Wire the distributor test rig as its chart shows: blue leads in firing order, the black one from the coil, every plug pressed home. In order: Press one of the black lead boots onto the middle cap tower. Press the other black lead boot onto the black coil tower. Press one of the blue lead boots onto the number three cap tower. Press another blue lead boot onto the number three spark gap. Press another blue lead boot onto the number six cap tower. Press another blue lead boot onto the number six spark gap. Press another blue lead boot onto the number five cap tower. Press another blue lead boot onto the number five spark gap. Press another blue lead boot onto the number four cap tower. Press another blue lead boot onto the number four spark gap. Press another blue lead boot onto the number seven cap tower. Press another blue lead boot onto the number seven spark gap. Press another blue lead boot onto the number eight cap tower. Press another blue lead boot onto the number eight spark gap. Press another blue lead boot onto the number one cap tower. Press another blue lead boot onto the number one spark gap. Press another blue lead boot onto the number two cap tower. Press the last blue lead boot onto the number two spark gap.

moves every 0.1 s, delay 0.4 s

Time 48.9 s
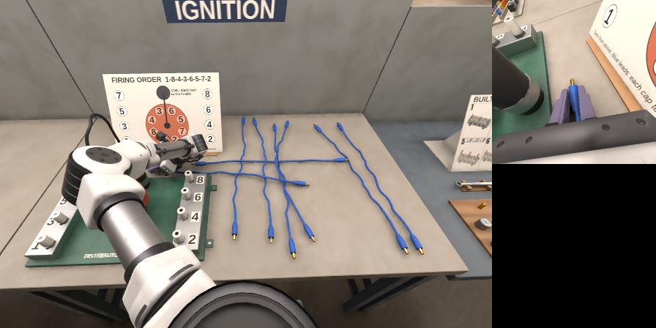C547 R413657390419558508511501599016e437575312 E498547

R500491500
R501480500
R503469497500499499500e497476494
R506462492500498497500
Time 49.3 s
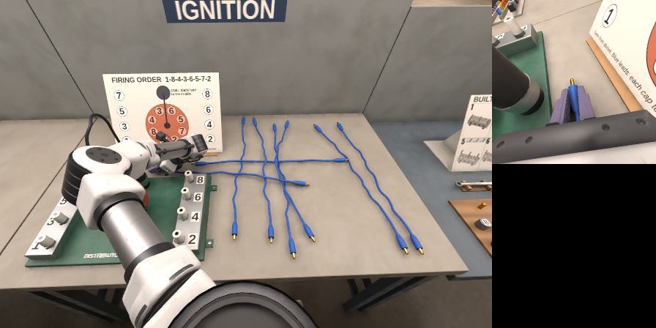C547 R413657390419558508511501599015e437575312 E498547

R518459482501495493500
R530460471501492488500
R536462464501490485500
R538465462502490484500e488472473
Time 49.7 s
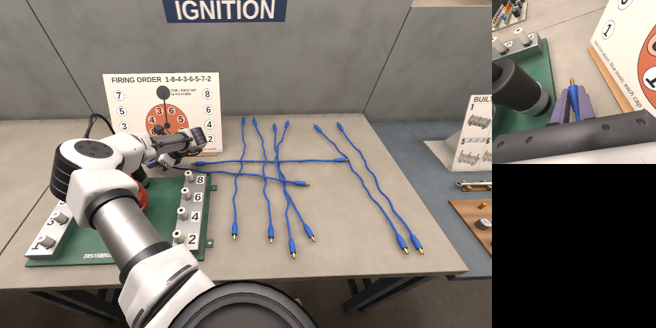C547 R414647389419559508510500599015e436569311 E498547

R538466460502489484500e488474470
R536466457503489483500e487478467
R528467454504488480500e481482454
R518468451506488477500e477487442
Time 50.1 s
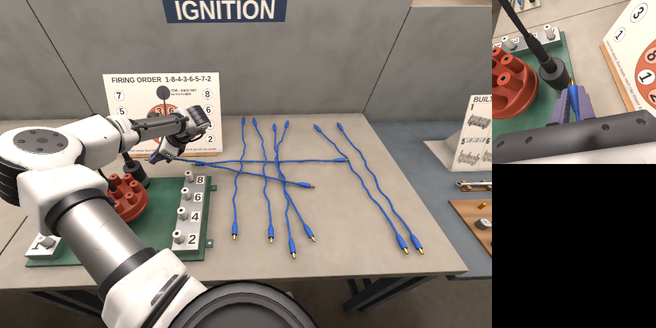C547 R426631377430572502499497600015e431557302 E498547

R502470449508488476500e474495427
R488473449509489476500e476505418
R475478453509490476500e480517415
R465482457510491477500e487525418
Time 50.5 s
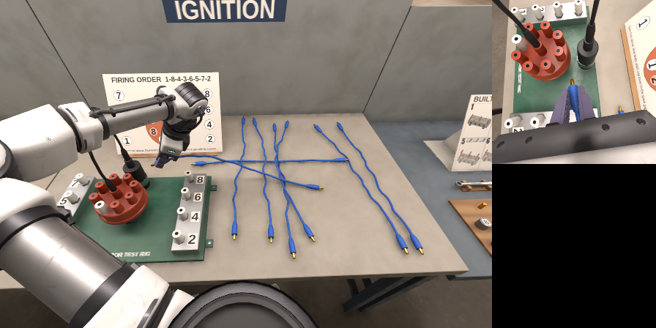C547 R440616359451587497483494598015e425547287 E498547

R458485462511491479500e494528424
R455487465511491479500e499533435
R453490473512492478500e501537450
R453493483513492477500e501537466
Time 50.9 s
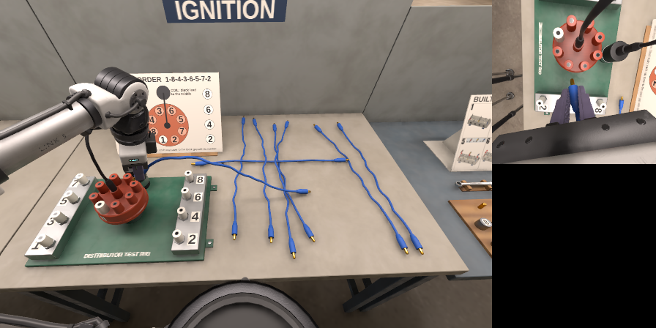C547 R433606339483598504466490593015e415548255 E498547

R459498501512491476500
R467503520511491476500
R478511541509492477500
R487516553507492479500e491528546
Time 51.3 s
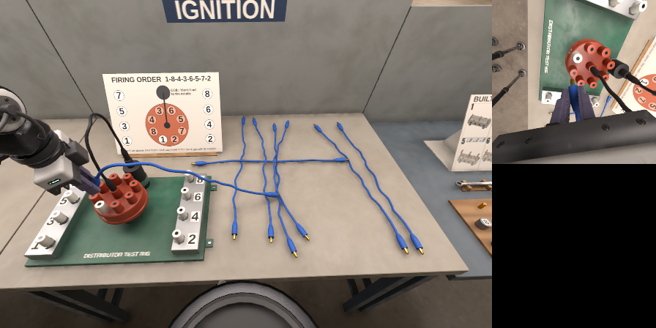C547 R412600325516596523449488585015e414565224 E498547

R499518552505494484500e495520540
R508519543504495489500
R513518529
R513517518
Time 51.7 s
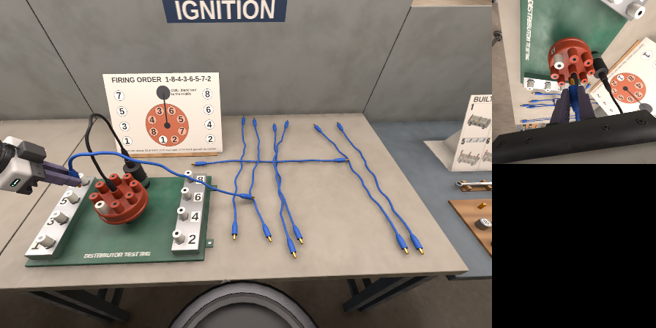C547 R402602337541583537438495578015e411576231 E498547

R510513509500500500500
R506510504
R502505501
hold
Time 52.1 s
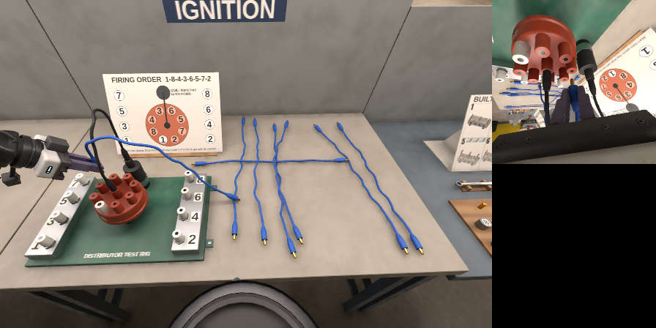C547 R405610352549575543433501575015e410584245 E498547

hold
hold
hold
hold
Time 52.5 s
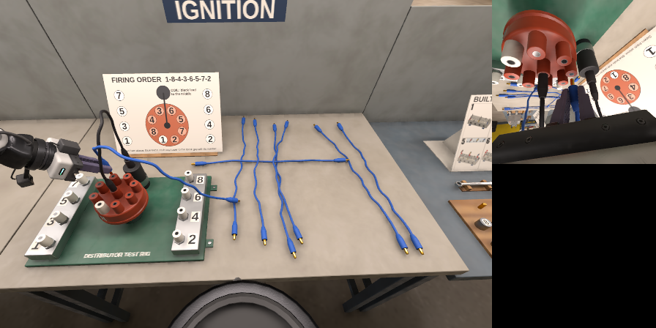C547 R407614354550575543433501575015e410587246 E498547

hold
hold
hold
R500502501501500500500
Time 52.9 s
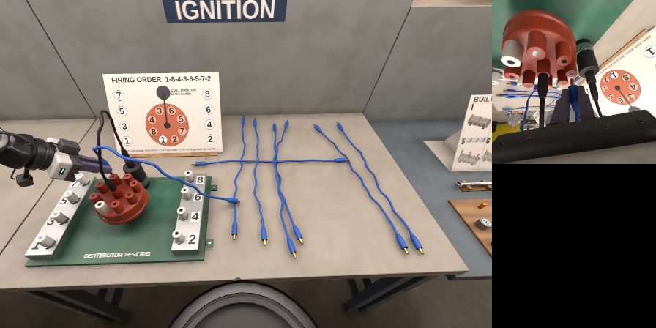C547 R407614354550575543433501575015e410587246 E498547

R500503501502500500500
R500505500
R500506500
R500506501e500500500
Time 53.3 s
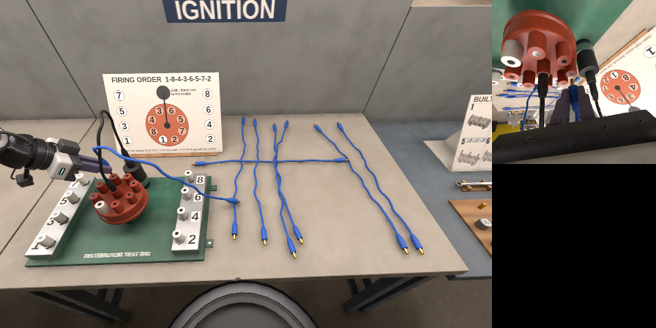C547 R407614354549575543433501575015e410587246 E498547

R500506501e500499499
R500506500
R501507499
R501507500
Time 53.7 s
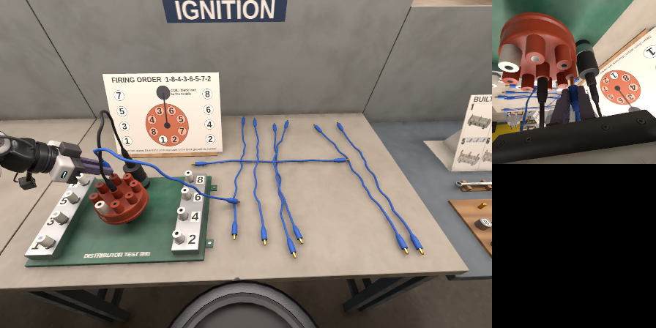C547 R407616354550575545433500575015e410589245 E498547

R501508501
R501509501
R501508501
R501510501
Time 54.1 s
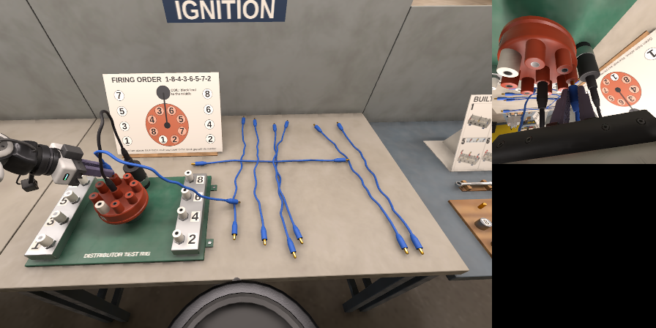C547 R406617354549574545433499575015e410589245 E498547

R501512501
R501513501
R501513501
hold
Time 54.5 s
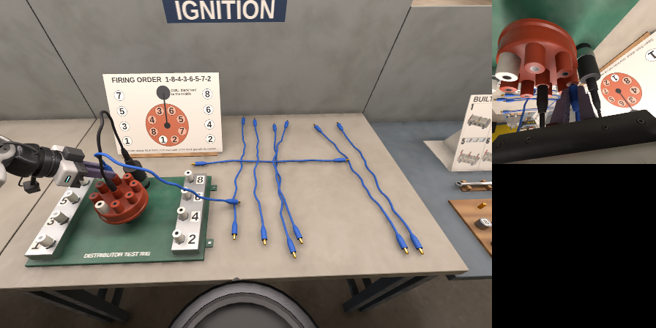C547 R406619354550574545433499575015e410590245 E498547

hold
hold
hold
hold
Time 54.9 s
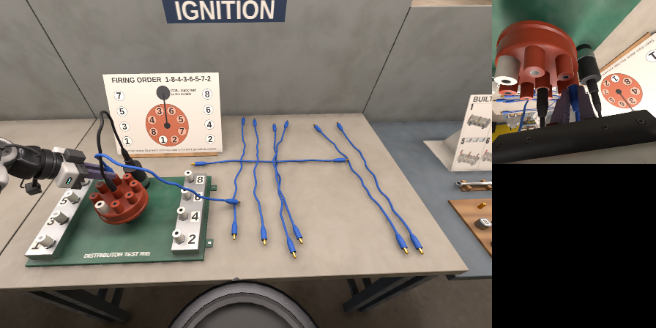C547 R406620354550574546433499575015e410591245 E498547

hold
R501506500
R500502500498500500513
R500500500
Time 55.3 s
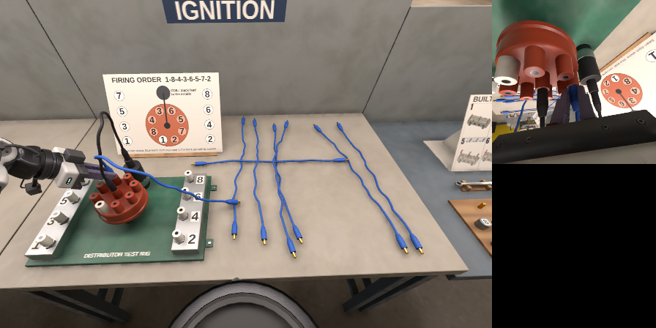C547 R406620354550574546433499575015e410591245 E498547

hold
hold
hold
hold
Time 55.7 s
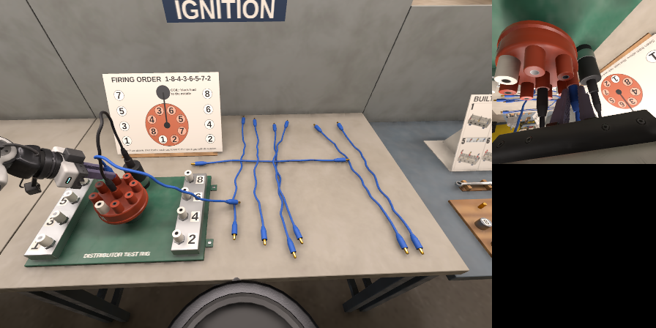C547 R406620354550574545433500574015e411591244 E498547

R500500499
R494495494
R488489489e500491492
R482482482499498501500
R480477476497494503500
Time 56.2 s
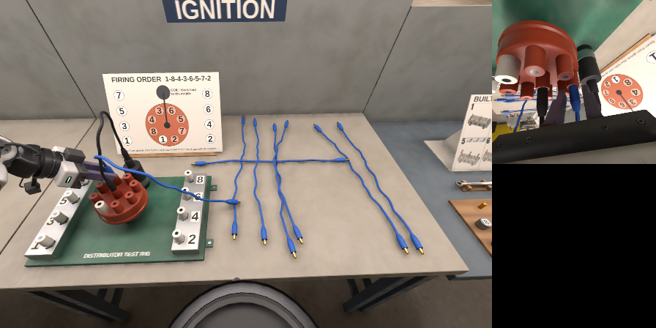C547 R406620354550575544433500575028e411591245 E498547

R487475473492487506500
R496477473488481509500e502465467
R504480475486478509500e505458470
R508483476485477508500
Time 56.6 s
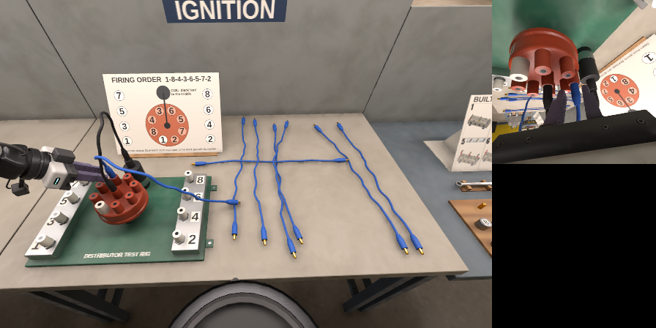C547 R402616349549575544433500574028e410588242 E498547

R512487480484477506500
R516488483484478505500
R521491485485478504500e508461499
R525493487485478502500e509461503
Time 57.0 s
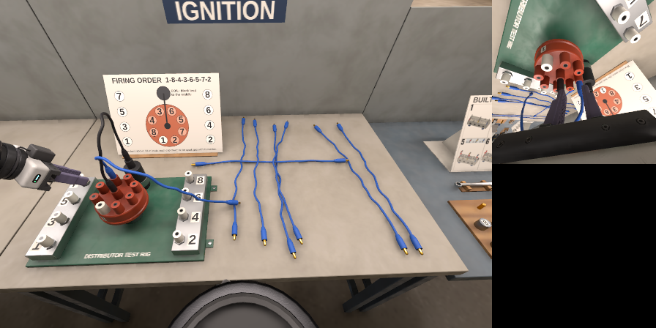C547 R399607338529586542417501555028e411575230 E498547

R529496490486478500500e508465509
R532497492486478499500e504477514
R536498493486477498500e499492518
R539499494486476497500e495502521
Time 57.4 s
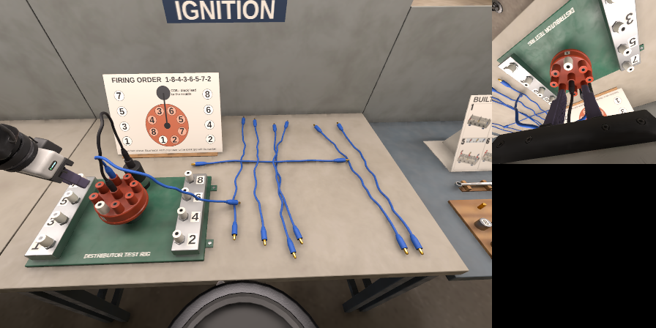C547 R406601331510595528403503525028e415558226 E498547

R542501496487476496500
R543502498487476495500
R544504500488475494500e497500524
R545505502490475493500e496506523
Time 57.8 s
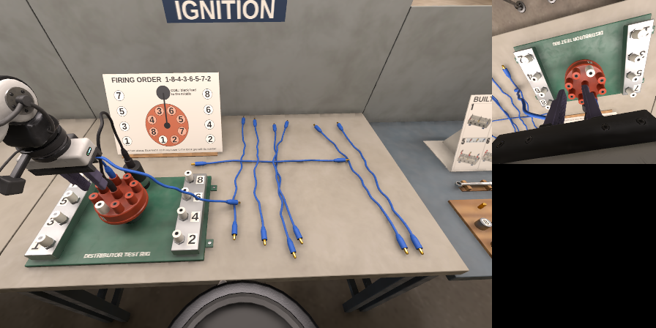C547 R419600327505599510401505491028e416548230 E498547

R545508506491474493500e497504521
R544510508492473493500
R543513512494473494500e496511521
R541516515496472495500e496513520
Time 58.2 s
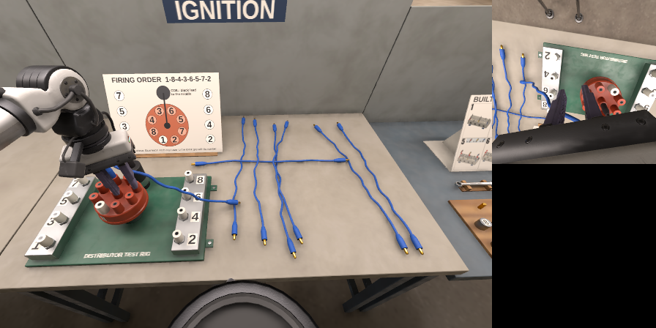C547 R437601325510599494410507456028e415547240 E498547

R539519519497472496500e499507521
R536521522497472497500e502499522
R532524524498473499500e504496525
R529526526498474500500e505495527
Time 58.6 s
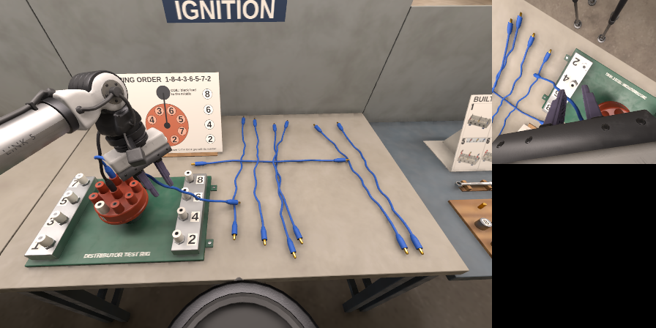C547 R458606329525596489438507422028e414550251 E498547

R528529527499474501500e505499530
R526531526499475501500e503513532
R523531522499479501500e501517528
R519530518499483500500e503512524
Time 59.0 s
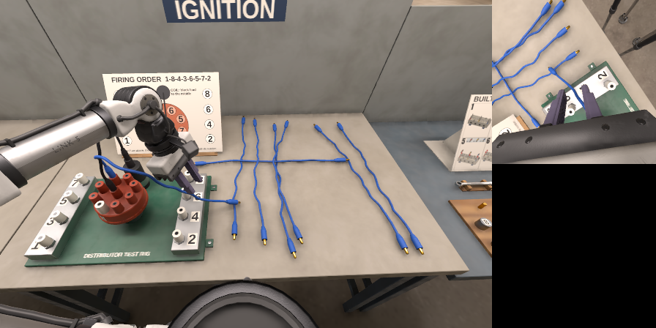C547 R471613337530595495469504405028e415549259 E498547

R514527513500488500500
R510524509500492500500
R506517505
R502511502500498500500
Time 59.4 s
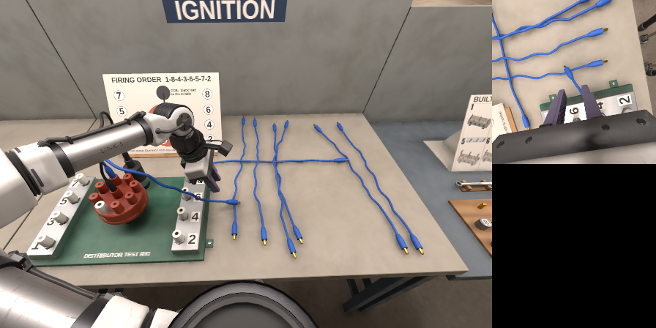C547 R483626347530595502503501400028e417553272 E498547

hold
hold
R500500500
hold
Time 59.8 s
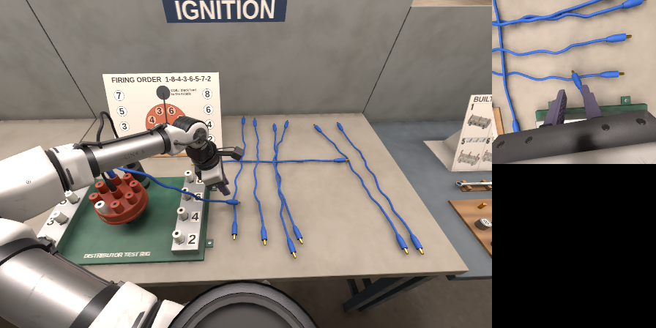C547 R488636351529595504516500401028e418556279 E498547

R501501500501500501500
R504506499503498502500
R508512499504495503500
R511518499505492505500
R512521499506491506500e509488514
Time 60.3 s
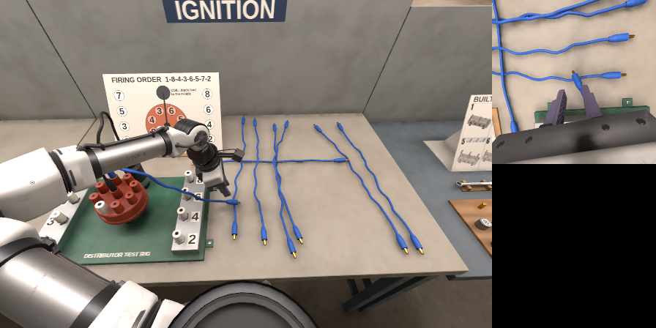C547 R488637351529595505517500401028e418557279 E498547

R511521499506492505500e509492515
R508519499505494504500e508497514
R503518500
R498516500501499501500
